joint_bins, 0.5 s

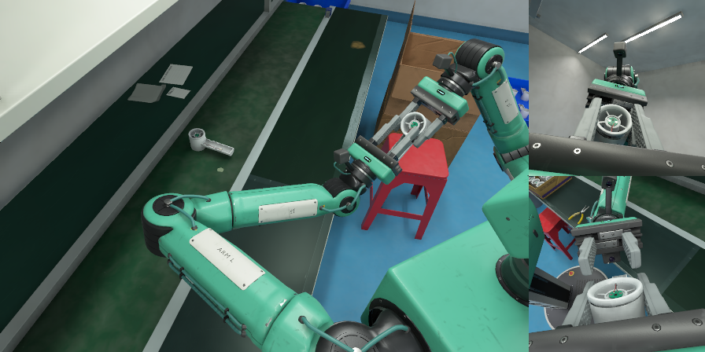R joints 60 44 -23 123 -65 96 -18, 426 -155 343, -9 72 -69, 99 12 0, 54. L joints 84 25 -99 125 -77 -47 -25, 423 -130 374, 15 -79 59, -99 -14 8, 40. Torso joints 530. Camera 18 416 878, 59 -30 -75, -43 -90 2

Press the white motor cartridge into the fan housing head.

118 117 117 132 88 100 141 103 141 160 124 139 158 151 155 94 126
